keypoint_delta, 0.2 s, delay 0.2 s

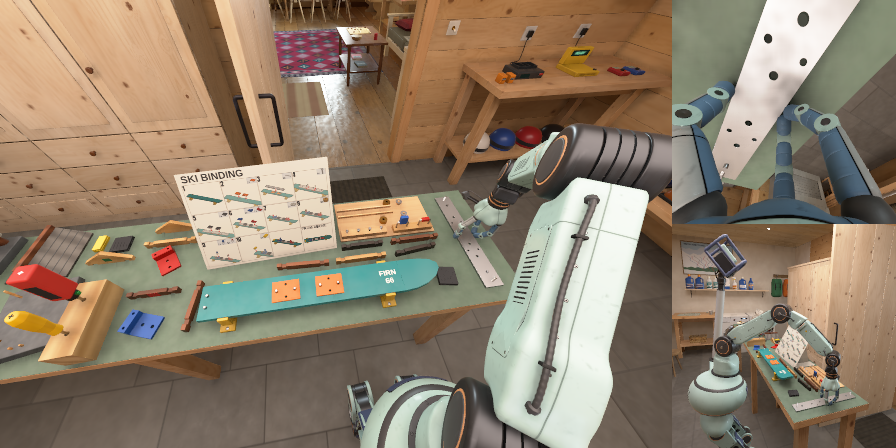R 485 660 484, 1 100 -1, 99 -1 15, 39, tips 0 -68 146, 8 4 147, -6 3 147. Base. Head -9 52. Camera 678, 0 78 62, 100 0 0

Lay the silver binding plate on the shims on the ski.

R500500500521500503479500497t500512500i496499497m504498497 B500500500
